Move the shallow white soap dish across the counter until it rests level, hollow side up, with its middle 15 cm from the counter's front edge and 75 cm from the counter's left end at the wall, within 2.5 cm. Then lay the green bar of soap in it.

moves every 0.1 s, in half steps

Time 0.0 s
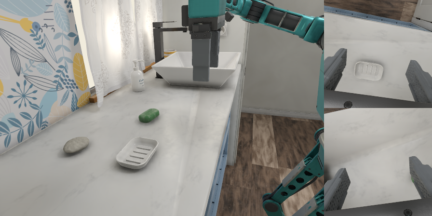C524 R538543455500600500462500407094e596505497 L523530361500600500462500407094e571482305

hold
L499500498
L495500489501500502500
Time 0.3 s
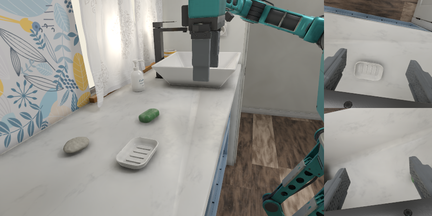C524 R538543455500600500462500407094e596505497 L523530361500600500462500407094e571482305

L491498474502502504500
L485498456502504506500
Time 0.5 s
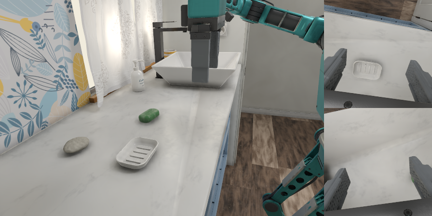C524 R538543455500600500462500407094e596505497 L522529358499600500462500408094e571484303

L479500441501504508500e520520465
L477506427502506510500e526526458
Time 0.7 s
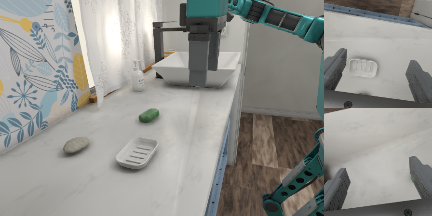C524 R538543455500600500462500407094e596505497 L520529352496600501460499408094e574486299

L477512416502508510500e526540450
L478522409502512510500e525552448
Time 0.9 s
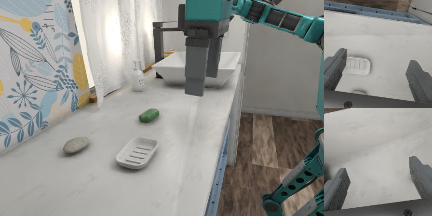C524 R538543455500600500462500407094e596505497 L517531343492600503458499409094e577490294

L480532408501516508500e524564448
L481544415503520507500e520578450
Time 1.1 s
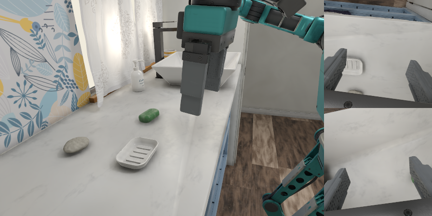C524 R538543455500600500462500407094e596505497 L515534332489599504452498412094e579498288

L480558424503524507500e514586457
L483572440501528506500e505594467
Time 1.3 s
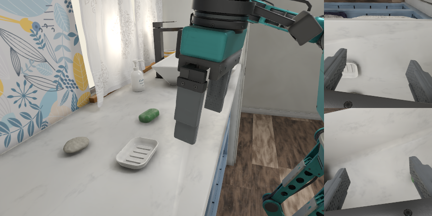C524 R538542455500600500462500407094e596505497 L513540324486599507445499417094e581507283

L481580460500534504500e494598481
L477584486500542504500
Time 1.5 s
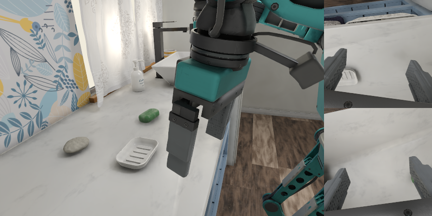C524 R538543455500600500462500407094e596505497 L511549319486598510434498425094e581518281

Re500498500 L474586511499546507500e475602507
L471580534497550508500e465602520
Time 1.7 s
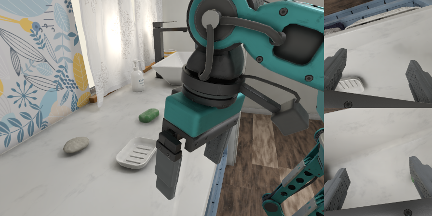C524 R538542455500600500462500407094e596505497 L509558320485598512422496437094e578529281

L467568560495554509500
L466554578492556512500
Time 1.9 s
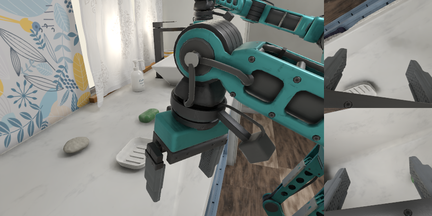C524 R538543455500600500462500407094e596505497 L505566326485598514411493455094e573540285

L467540590491558515500
L468526597489558516500
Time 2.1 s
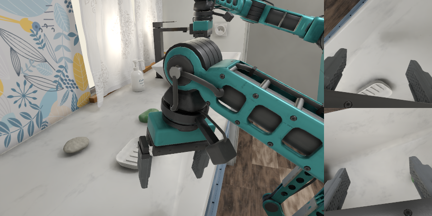C524 R538543455500600500462500407094e596505497 L501571336483598514404486476094e567547291

L470514598489554516500
L475502594490550517500
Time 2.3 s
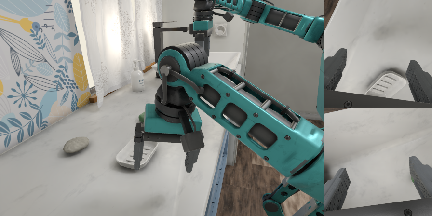C524 R538543455500600500462500407094e596505497 L498572344481597513402482493094e560551298

L481494587490544517500
L485488576489538516500
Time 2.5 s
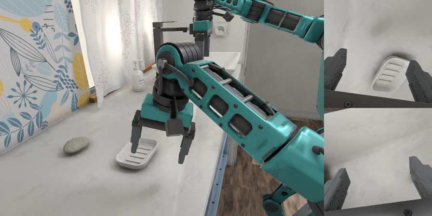C524 R538543455500600500462500407094e596505497 L495572356476596513405474516094e556553304

L488486564490530513500
L493488549494522511500
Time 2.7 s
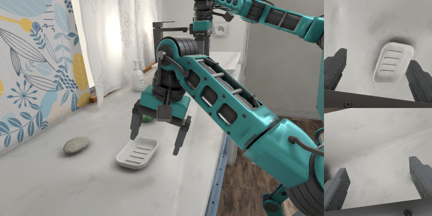C524 R538543455500600500462500407094e596505497 L493570364473596512409471528094e552553309

L496492530495514509500
L497496514
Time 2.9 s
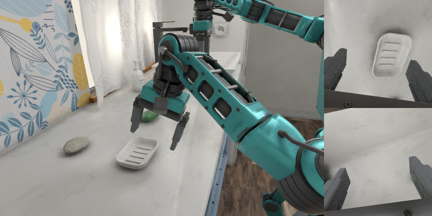C524 R538543455500600500462500407094e596505497 L493570367470595512412468534094e550553311

L500498504500502500500
L500500500
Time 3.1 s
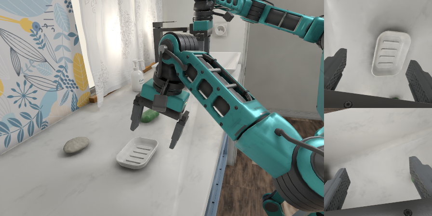C524 R538543455500600500462500407094e596505497 L493569368470595512412468535094e550553312

hold
hold
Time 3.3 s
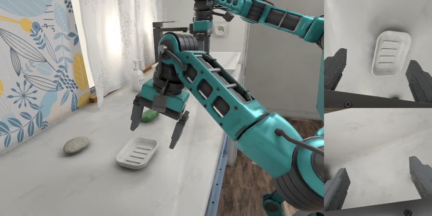C524 R538543455500600500462500407094e596505497 L493569368470595512412468535094e550553312

L498516505500500500460
L496532511500500500460
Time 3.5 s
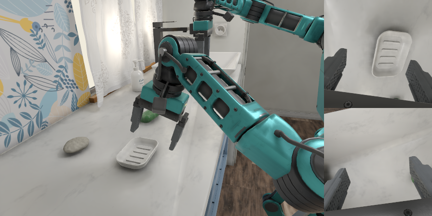C524 R538543455500600500462500407094e596505497 L493571368470595512412468535094e550554312

L494538511500500500460
L493534509501500502460
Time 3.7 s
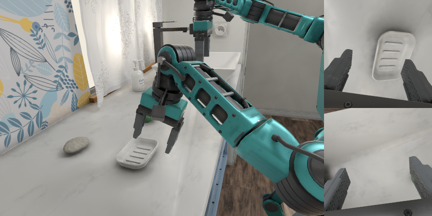C524 R538543455500600500462500407094e596505497 L492576370470595512412468535074e551555313

L498520505500500500460
L501506502500500500460
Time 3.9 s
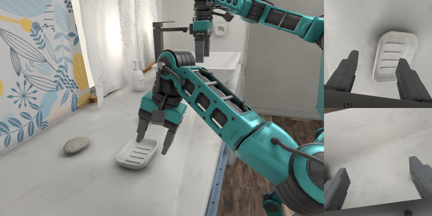C524 R538543455500600500462500407094e596505497 L491577370470595512412468535056e551556313

L500500500500500500462
hold
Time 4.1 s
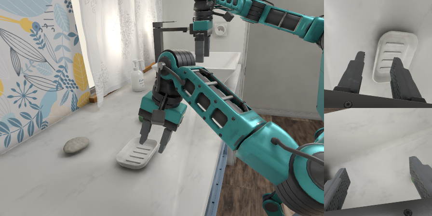C524 R538543455500600500462500407094e596505497 L491577370470595512412468535038e551556313

hold
hold
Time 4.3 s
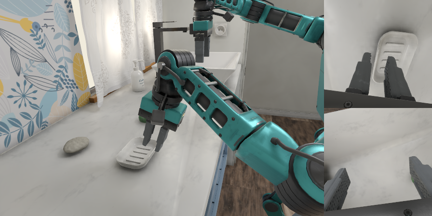C524 R538543455500600500462500407094e596505497 L491577370470595512412468535022e551556313

hold
hold
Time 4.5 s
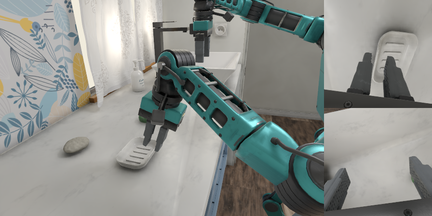C524 R538543455500600500462500407094e596505497 L491577370470595512412468535022e551556313

L498514512
L498530520
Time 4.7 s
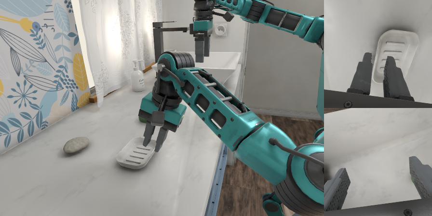C524 R538543455500600500462500407094e596505497 L491578371470595512412468535022e551557313

L494540522500502500500
L492542521500502500497
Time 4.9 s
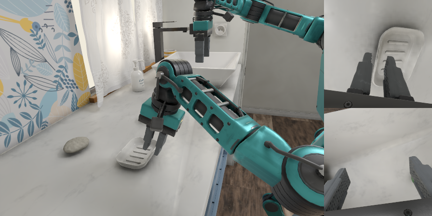C524 R538543455500600500462500407094e596505497 L490584374470595512412468536022e551559315

L494536516
L496526511
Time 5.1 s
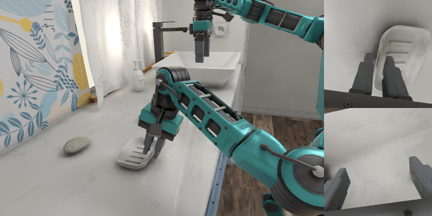C524 R538543455500600500462500407094e596505497 L490588376471595512412468536019e551560316

L496516506
L497510503
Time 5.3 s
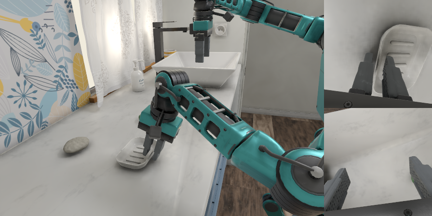C524 R538543455500600500462500407094e596505497 L489589376470595512412468536019e551561317

hold
hold
L500500500500500500481
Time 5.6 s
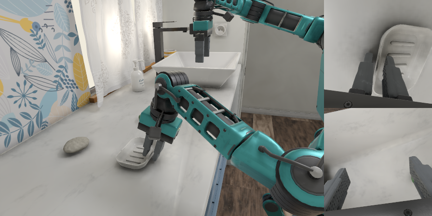C524 R538543455500600500462500407094e596505497 L489590376470595512412468536019e551561317

hold
hold
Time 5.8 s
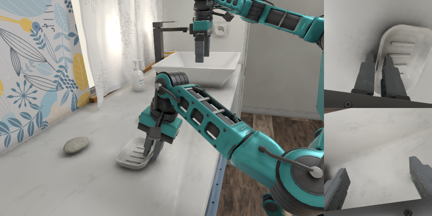C524 R538543455500600500462500407094e596505497 L489590376470595512412468536011e551561317

hold
hold
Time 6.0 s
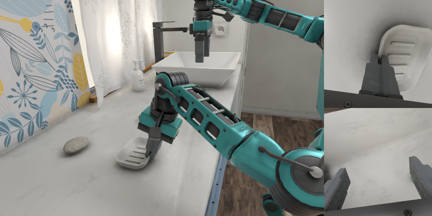C524 R538543455500600500462500407094e596505497 L489590376471595512412468536003e551561317

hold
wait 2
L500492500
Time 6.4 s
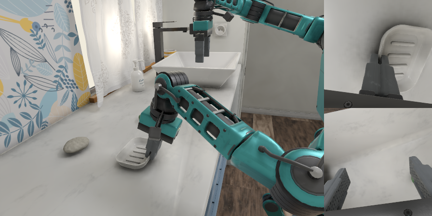C524 R538543455500600500462500407094e596505497 L489590376471595512412468536003e551561317

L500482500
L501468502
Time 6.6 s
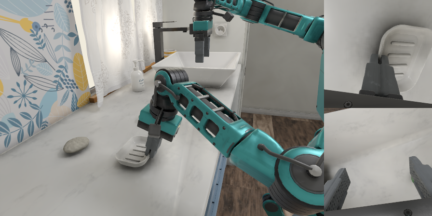C524 R538543455500600500462500407094e596505497 L489587376471595512412469536003e551561317

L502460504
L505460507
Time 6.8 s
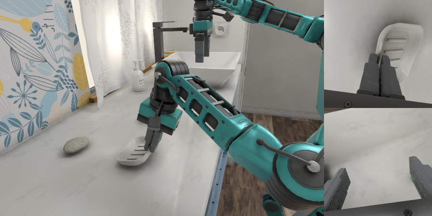C524 R538543455500600500462500407094e596505497 L490583377470595512412468536007e550559318

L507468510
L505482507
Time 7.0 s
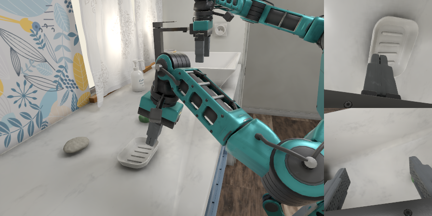C524 R538543455500600500462500407094e596505497 L490579378470595512412468536000e549558319

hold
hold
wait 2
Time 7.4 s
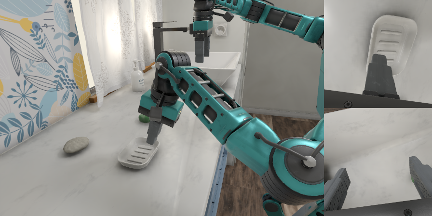C524 R538543455500600500462500407094e596505497 L490579378470595512412468536000e548558319

L507512495500500500520
L511524491
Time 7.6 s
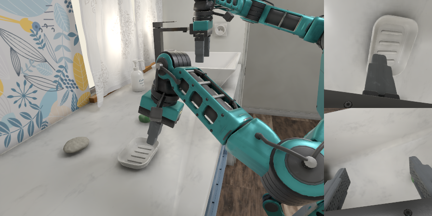C524 R538543455500600500462500407094e596505497 L491580378470595512412468536000e549558318

L505534491
L498536494
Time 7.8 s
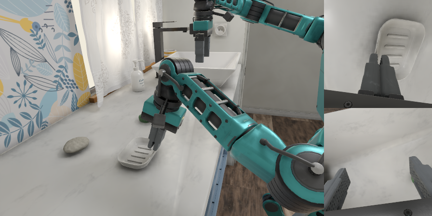C524 R538543455500600500462500407094e596505497 L492584377470595512412468536009e550559317

L495530498
L494522501
